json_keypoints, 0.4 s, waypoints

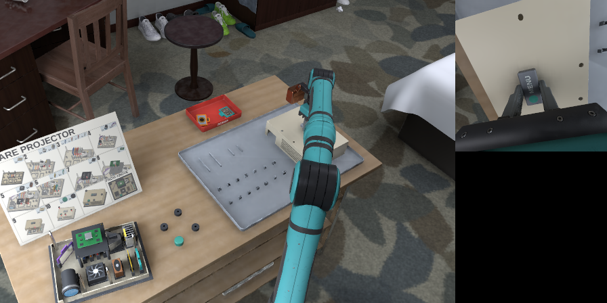R 362 -751 90, 0 0 -100, 36 93 0, 31. Camera -11 498 1216, 35 -60 -72, -83 -55 6
{"arm": {"points": [362.4, -751.1, 210.2, 352.6, -775.1, 90.2, 371.3, -727.1, 90.1]}}

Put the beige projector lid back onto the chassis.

{"arm": {"points": [375.6, -709.1, 273.0, 370.0, -728.0, 153.0, 381.8, -690.1, 153.0]}}
